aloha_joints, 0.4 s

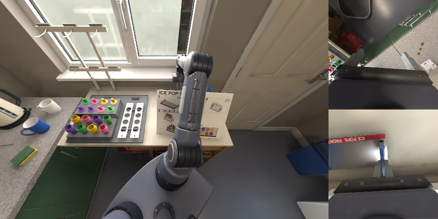R joints 40 34 -8 68 -10 64 2, 415 -603 99, 0 -1 -100, 70 71 0, 7. L joints 28 1 2 81 -18 89 -28, 343 463 322, 0 0 -100, 0 100 0, 110. Torso joints 581. Base. Head -45 53. Camera 25 -53 687, 43 -43 -80, -70 -71 0
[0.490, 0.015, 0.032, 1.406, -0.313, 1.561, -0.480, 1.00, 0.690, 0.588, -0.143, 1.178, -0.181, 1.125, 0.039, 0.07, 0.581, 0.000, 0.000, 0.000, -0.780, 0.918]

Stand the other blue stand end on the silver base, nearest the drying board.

[0.490, 0.015, 0.032, 1.407, -0.313, 1.561, -0.480, 1.00, 0.695, 0.600, -0.144, 1.188, -0.179, 1.102, 0.039, 0.00, 0.581, 0.000, 0.000, 0.000, -0.778, 0.918]
